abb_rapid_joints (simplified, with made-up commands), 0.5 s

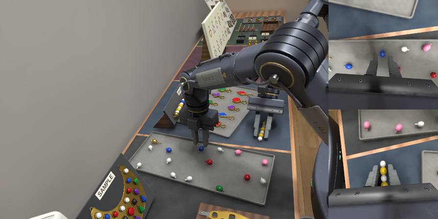R joints 28 37 53 124 -28 31 -50, 349 -13 857, -2 57 -82, 100 4 0, 23. L joints -12 36 4 87 -24 64 -64, 506 128 886, -1 0 -100, -100 3 1, 23. Torso joints 427. Base. Camera 205 719 1440, 49 -69 -53, -85 -50 -14
T_ROB_R: MoveAbsJ [27.6,36.5,52.9,124.2,-27.8,31.1,-50.3], v10, fine, tool0;
T_ROB_R: g_MoveTo 22.6;
T_ROB_L: MoveAbsJ [-11.7,36.4,4.1,87.5,-24.4,64.2,-63.9], v10, fine, tool0;
T_ROB_L: g_MoveTo 23.4;
Set_torso [426.7];
Set_base [0.0,0.0,0.0];

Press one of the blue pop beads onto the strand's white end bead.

T_ROB_L: MoveAbsJ [-11.4,36.9,3.9,87.6,-24.8,63.2,-63.9], v10, fine, tool0;
